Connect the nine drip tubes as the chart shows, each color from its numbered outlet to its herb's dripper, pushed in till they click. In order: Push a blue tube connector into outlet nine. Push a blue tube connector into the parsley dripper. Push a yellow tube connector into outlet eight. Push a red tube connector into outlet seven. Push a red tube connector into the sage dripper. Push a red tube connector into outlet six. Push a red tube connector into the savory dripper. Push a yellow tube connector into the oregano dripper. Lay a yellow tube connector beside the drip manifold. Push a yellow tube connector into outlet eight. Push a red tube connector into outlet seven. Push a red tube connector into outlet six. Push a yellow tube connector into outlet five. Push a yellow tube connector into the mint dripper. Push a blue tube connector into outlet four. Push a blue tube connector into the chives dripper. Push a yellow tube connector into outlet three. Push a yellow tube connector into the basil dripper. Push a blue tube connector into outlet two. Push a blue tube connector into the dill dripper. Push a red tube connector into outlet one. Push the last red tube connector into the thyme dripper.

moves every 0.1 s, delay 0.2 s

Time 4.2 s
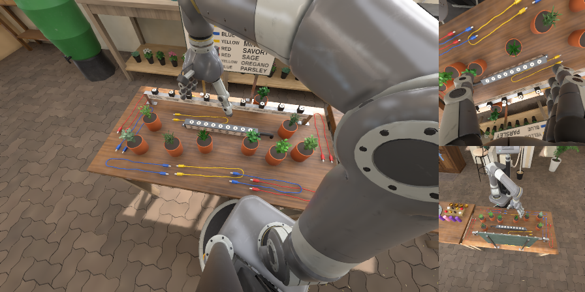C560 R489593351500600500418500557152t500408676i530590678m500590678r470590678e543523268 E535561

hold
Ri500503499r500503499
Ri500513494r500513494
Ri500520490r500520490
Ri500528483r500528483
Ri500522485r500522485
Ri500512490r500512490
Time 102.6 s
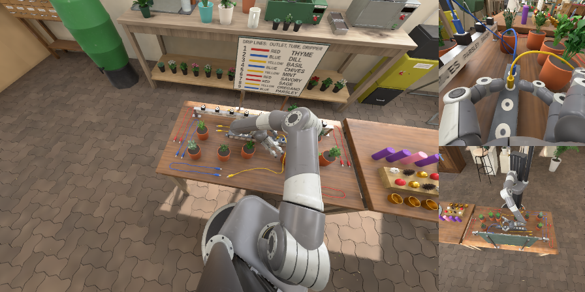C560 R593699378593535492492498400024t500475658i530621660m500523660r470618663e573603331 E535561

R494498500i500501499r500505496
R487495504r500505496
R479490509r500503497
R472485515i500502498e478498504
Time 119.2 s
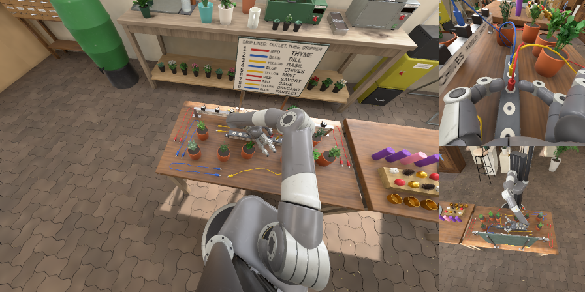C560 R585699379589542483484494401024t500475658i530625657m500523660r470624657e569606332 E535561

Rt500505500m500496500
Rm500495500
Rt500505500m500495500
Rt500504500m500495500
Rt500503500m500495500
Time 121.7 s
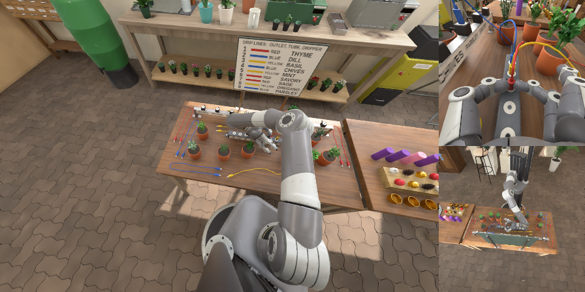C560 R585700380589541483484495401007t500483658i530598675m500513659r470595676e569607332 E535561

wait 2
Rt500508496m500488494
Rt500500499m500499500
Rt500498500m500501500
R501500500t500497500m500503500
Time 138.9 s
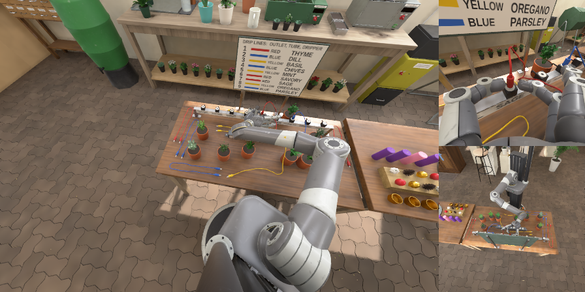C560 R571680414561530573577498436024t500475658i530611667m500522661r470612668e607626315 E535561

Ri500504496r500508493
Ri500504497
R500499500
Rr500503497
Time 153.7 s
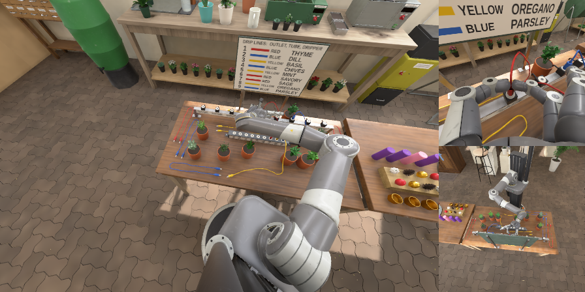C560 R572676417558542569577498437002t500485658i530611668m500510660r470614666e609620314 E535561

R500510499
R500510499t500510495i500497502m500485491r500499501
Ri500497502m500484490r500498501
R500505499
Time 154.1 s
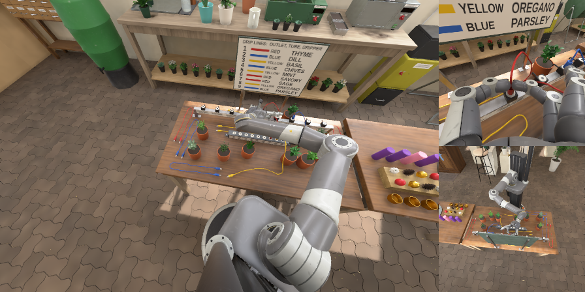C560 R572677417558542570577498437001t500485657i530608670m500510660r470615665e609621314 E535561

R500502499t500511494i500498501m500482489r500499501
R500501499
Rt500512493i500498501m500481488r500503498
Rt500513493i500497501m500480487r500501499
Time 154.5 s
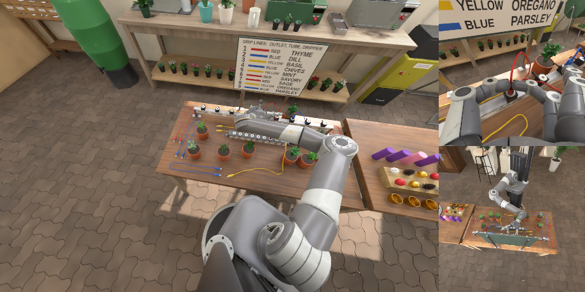C560 R572677416558542569577498437001t500485658i530605672m500509660r470609670e609620314 E535561

hold
Rt500514492i500496502m500479486
Rt500510496i500500501m500484491r500501499
Rt500489510i500510494m500507508r500507495
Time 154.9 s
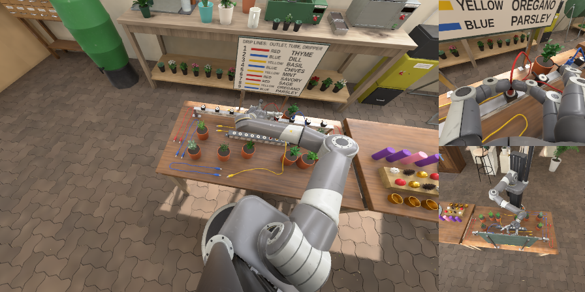C560 R572677416558542570577498437001t500485658i530601673m500509660r470610669e609620314 E535561

Rt500464517i500518488m500534515r500512491
Rt500456518i500520486m500548515r500511491
Rt500458510i500515489m500544509r500507494
Rt500475502i500508493m500528503r500505496
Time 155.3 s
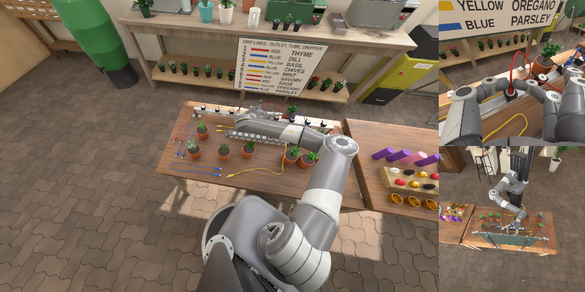C560 R572677416558543569577498437017t500477666i530609669m500517668r470616664e609620314 E535561

hold
Ri500501498m500505501
Rt500499499i500503497
Ri500503497
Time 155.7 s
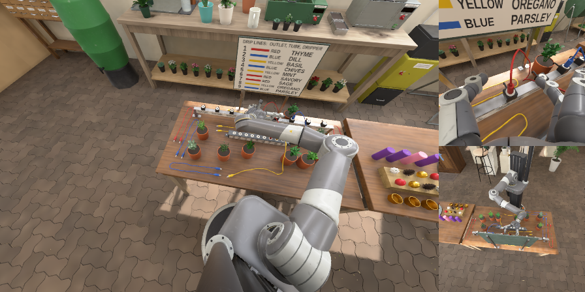C560 R572678416558543569577498437103t500436677i530621660m500562678r470623659e609620314 E535561

Ri500503497
hold
R498499498i500503497
R496497495i500503497
R491493491i500503497
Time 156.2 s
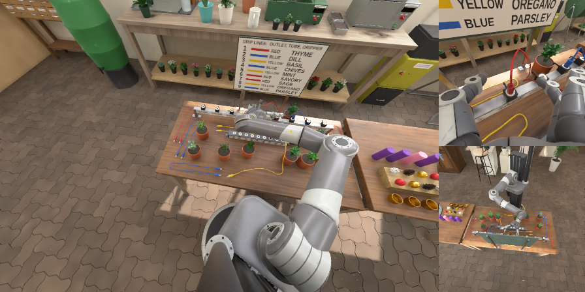C560 R572678416558543569577498437105t500435676i530618663m500563678r470624657e609620314 E535561

R484489487e497503502
R474484485i500505496
R465480485
R461478486499501500500
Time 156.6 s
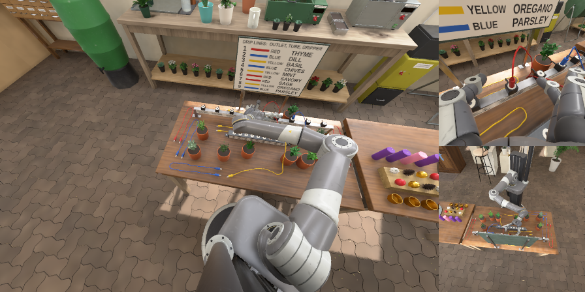C560 R566674412558543570578498437105t500435676i530616665m500563678r470624657e609621314 E535561

R460478486498501501500i500505496e478497515
R467481484496500503500i500505496e485495510
R479487480492500506500e496492503
R490492476489500509500e505491497
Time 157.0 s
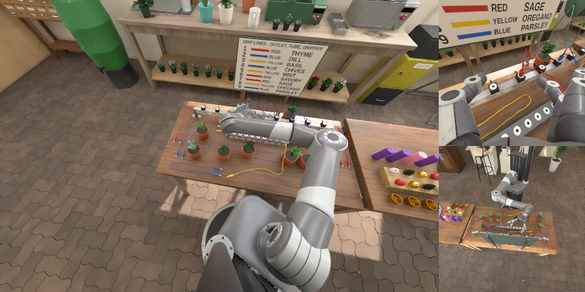C561 R550665405557545569578498437105t500435676i530622660m500563678r470624657e602619319 E535561

R496497474486500511500i500502498e512491493
R499499473485500512500e516493490
R500499473485500512500e518494489
R501498473485500512500
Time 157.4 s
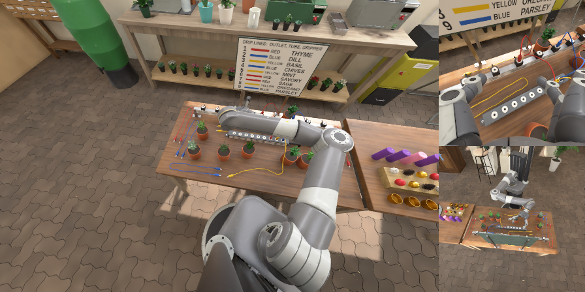C560 R545662394549564560578498438105t500435676i530623659m500563678r470624657e603616318 E535561

R501499473484499512500
R500499473484499513500e517498488
R500499473484500512500
R501499473484500512500
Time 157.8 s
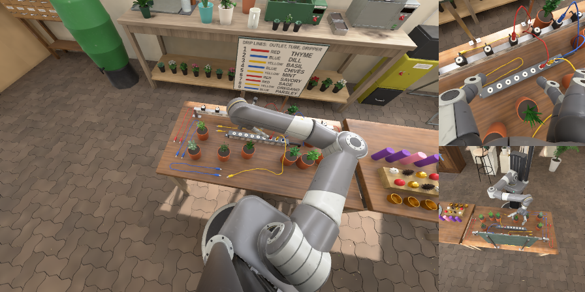C560 R545663382535583544580499439105t500435676i530623659m500563678r470624657e611614313 E535561

R501499473484499512500e515504488
R501500473484499512500
R501500474484499512500
R500501475485499511500e511505489
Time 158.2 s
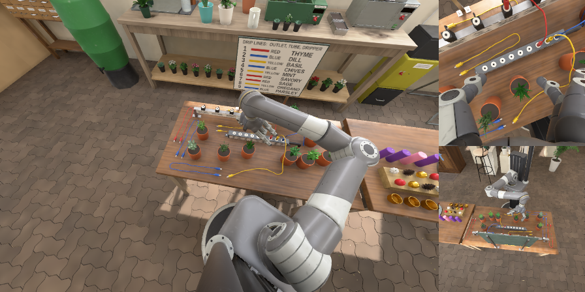C560 R545663368516596522581500441105t500435676i530623659m500563678r470624657e618615306 E535561

R500503477486499510500
R501506483489500508500
R500506490493500505500
R500505495
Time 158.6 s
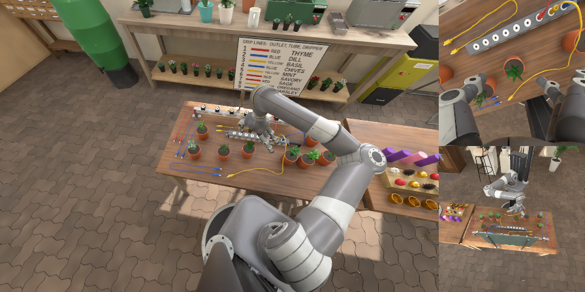C561 R545663358503600505581500442105t500435676i530623659m500563678r470624657e622616302 E535561

hold
R500501499499500500500
hold
hold
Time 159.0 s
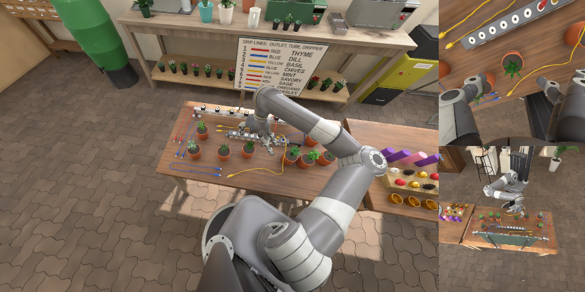C560 R545665356500600500581500442105t500435676i530623659m500563678r470624657e623617300 E535561

R500505500
R501512500e499514500
R501522499e500524498
R501530499e499528497
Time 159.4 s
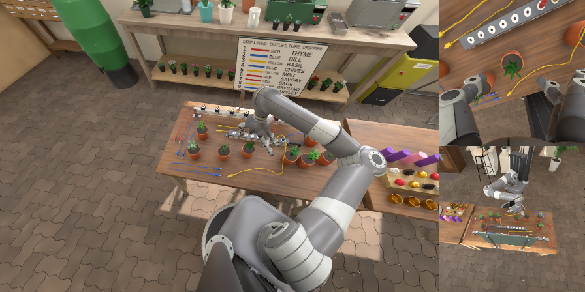C560 R545667356500600500581500442105t500435676i530623659m500563678r470624657e623618301 E535561

R501535499e499533495
R501537500e499532494
R500536500e497532494
R500533500e497530493
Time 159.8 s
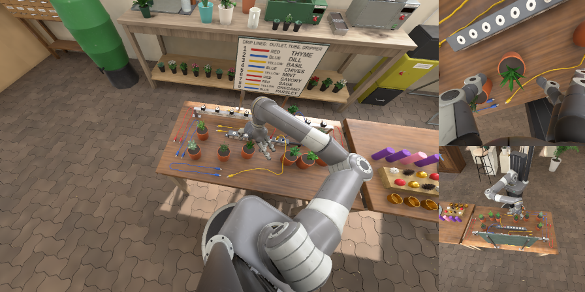C560 R545681356500600500581500442105t500435676i530623659m500563678r470624657e623630299 E535561

R500527500e497526493
R500520500
R500512500
R500506500
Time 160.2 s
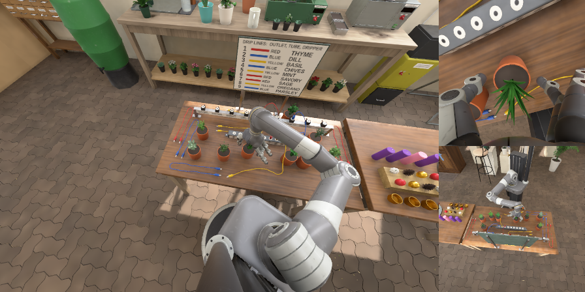C560 R545695356500600500581500442105t500435676i530623659m500563678r470624657e621644296 E535561

hold
R500501499
R500500499
hold
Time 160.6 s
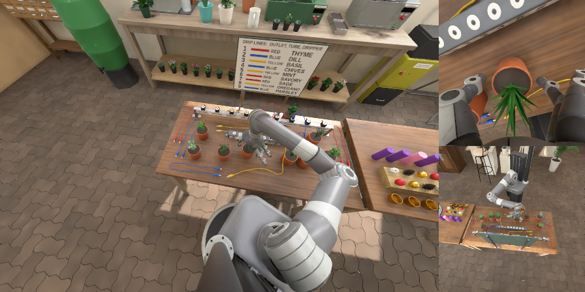C560 R545696356500600500581500442105t500435676i530623659m500563678r470624657e621646296 E535561

Rt500504500i500502498m500496500
Rt500505500m500495500
hold
Rm500495500
Rt500502500m500495500
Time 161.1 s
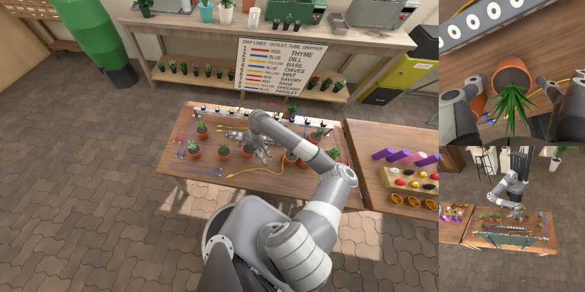C560 R545696356500600500581500442099t500438676i530622659m500560678r470624657e621646296 E535561

Rm500495500
Rt500503500m500495500
Rt500504500m500495500
Rm500495500
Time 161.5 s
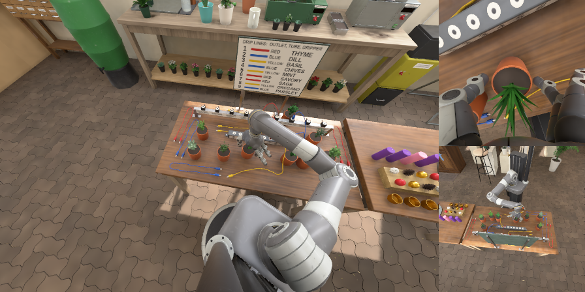C560 R545696356500600500581500442092t500440676i530622660m500555678r470624657e621646296 E535561

Rt500504500m500495500
Rm500495499
Rt500505500m500495497
Rt500505500m500495495
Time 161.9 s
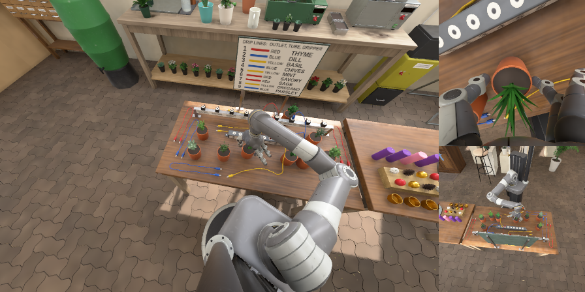C560 R545696356500600500581500442084t500443676i530622660m500550678r470624657e621646296 E535561

Rt500505500m500501501
Rt500505500
Rt500504500i500502498m500493499r500499501
Rt500507500i500498501m500484496r500495504
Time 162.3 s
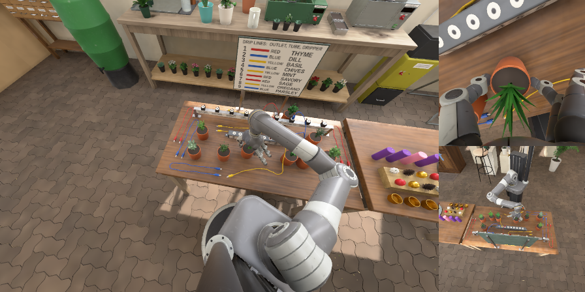C560 R545697356500600500581500442075t500447676i530622660m500546675r470624657e621646296 E535561

Rt500511499i500494505m500479494r500493506
Ri500493506m500482496r500493506
Rt500513498i500494504m500483495r500492506
Ri500495504r500492506
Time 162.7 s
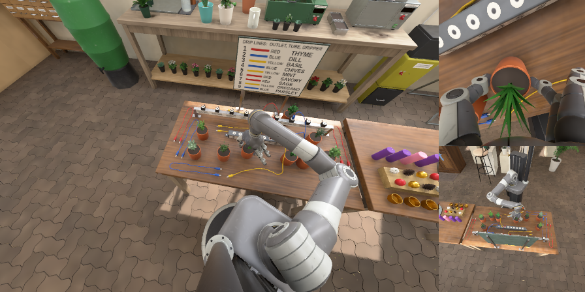C560 R545697356500600500581500442072t500449676i530617664m500544675r470620661e621646296 E535561

Ri500495503r500492506
Ri500494504r500492505
Rr500493505
Ri500495503r500496503
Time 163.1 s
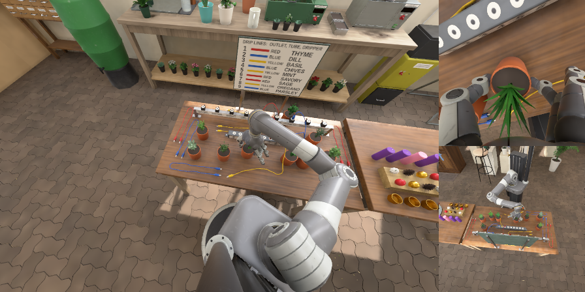C561 R545697356500600500581500442071t500450676i530609669m500544674r470611668e621646296 E535561

Rr500496502
Rr500501499
R500498500i500498501
hold
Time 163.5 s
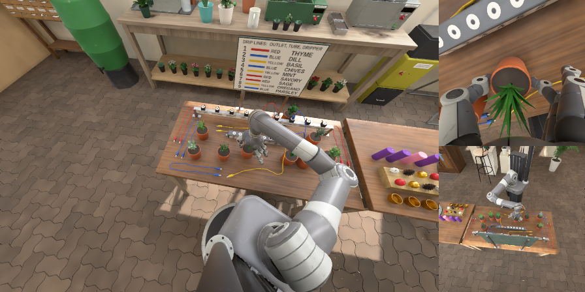C561 R545697356500600500581500442071t500450676i530604673m500544674r470605672e621646296 E535561

R500499500
Ri500498501
R500498500
R500495500
R501491499i500498501
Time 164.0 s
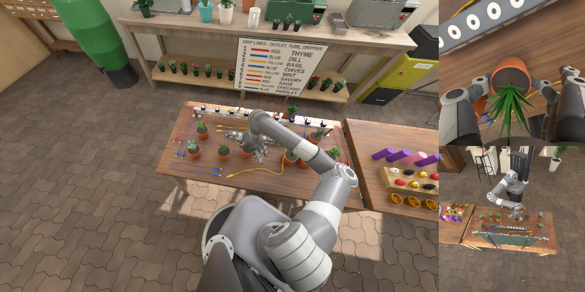C561 R545696356500600500581500442071t500450676i530602674m500544674r470602674e621645296 E535561

R501488496e503492500
R503488490e506493496
R504492481e510495490
R507496474e514497483
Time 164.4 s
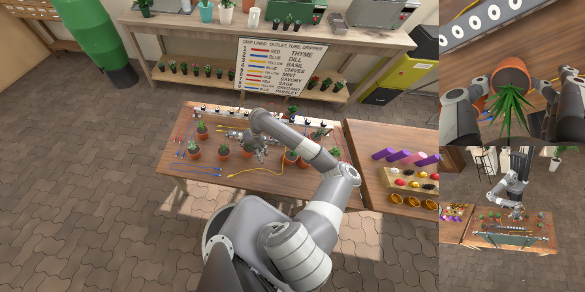C561 R545693355500600500581500442071t500450676i530600675m500544674r470602674e622643296 E535561

R508498469e515498480
R509499467e516497478
R509499467e516496477
R511499469e514498476
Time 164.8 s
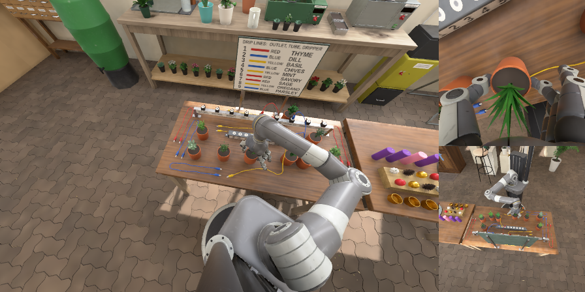C561 R549691341500600501581500442071t500450676i530600675m500544674r470602674e629642286 E535561

R514499471e514499474
R518499473e516500469
R522499475e515501466
R525499476e514500463
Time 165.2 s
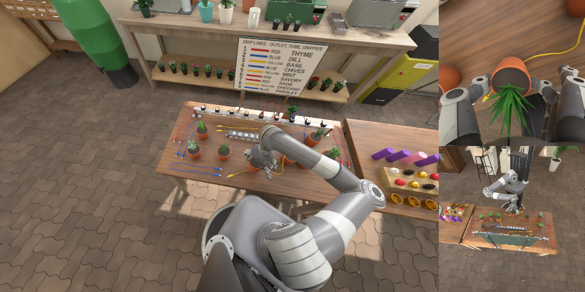C561 R554691330500600501581501442071t500450676i530600675m500544674r470602674e634642278 E535561

R525499477e512501462
R525499477e510502461
R524500477e508502460
R525500478e506502459
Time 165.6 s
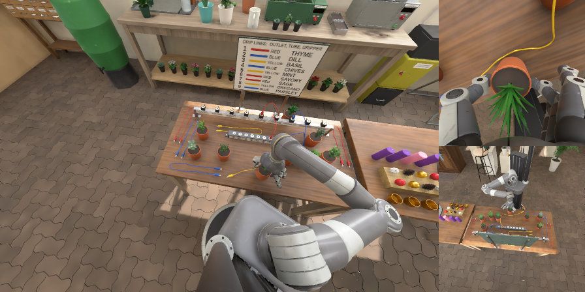C560 R565691319500600501581501442071t500450676i530600675m500544674r470602674e640644261 E535561

R527499481e504503459
R529499485e502503461
R531499489e500503464
R532499492e498503468
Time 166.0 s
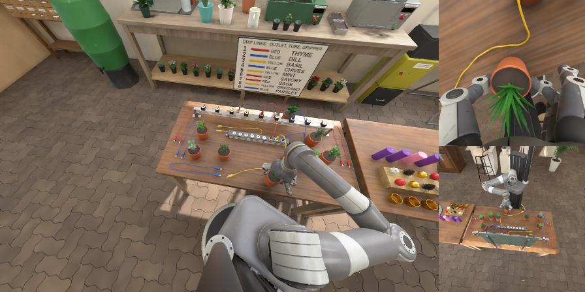C560 R578691309500600501581501442071t500450676i530600675m500544674r470602674e642647237 E535561

R533499494e497503471
R533499494e496503473
R533499494e495504475
R533500494e496499476
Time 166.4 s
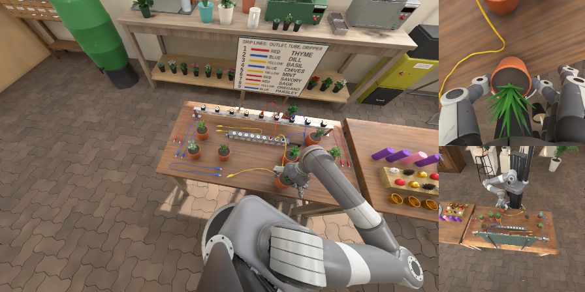C560 R590691306500600500581500442071t500450676i530600675m500544674r470602674e640649227 E535561

R533500494e498492477
R533499494
R531500494
R524503496
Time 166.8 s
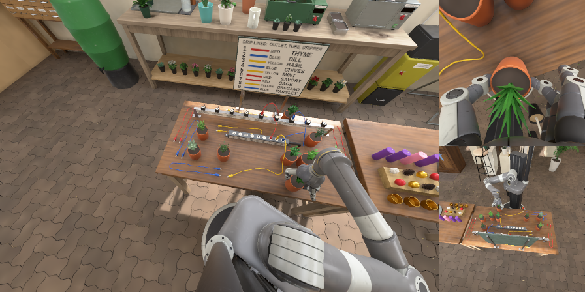C560 R605692304500600500581500442071t500450676i530600675m500544674r470602674e638649215 E535561

R515506497
R507508499e497504495
R502508500e499501497
R500507500e500500498
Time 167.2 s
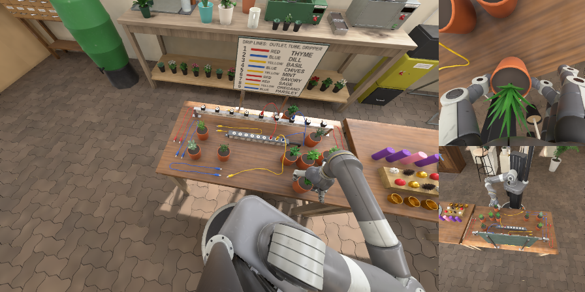C560 R614694302500600500581500442071t500450676i530600675m500544674r470602674e636650209 E535561

R499504500e500500498
hold
hold
hold
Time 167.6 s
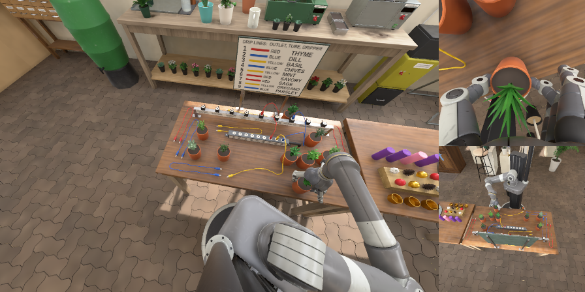C560 R615696302500600500581500442071t500450676i530600675m500544674r470602674e635651209 E535561

hold
R500500500t500509499i500499500m500487498r500505497
Rt500503500m500496500r500502499
Rt500499500i500501500m500501501r500499500
Rt500498500i500501500m500502503r500498501
Rt500496500m500502503
